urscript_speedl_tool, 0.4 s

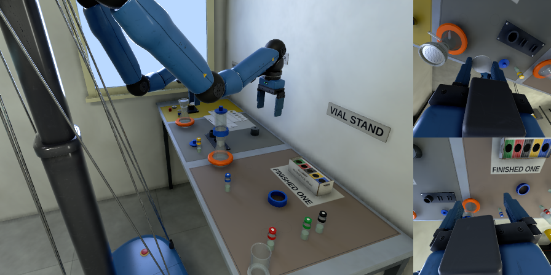R 241 359 943, 0 100 0, 46 0 -89, 94. L -72 436 1273, 0 100 0, 53 0 -85, 45. Base. Camera 1419, -1 46 89, 100 2 0

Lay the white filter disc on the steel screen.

speedl(in_tool([0.000, 0.000, 0.000, 0.00, 0.00, 0.00]), a=5) # right
rq_move(0) # right
speedl(in_tool([-0.014, -0.213, -0.021, 0.00, 0.00, -0.07]), a=5) # left
rq_move(140) # left
set_base([0.000, 0.000, 0.000])
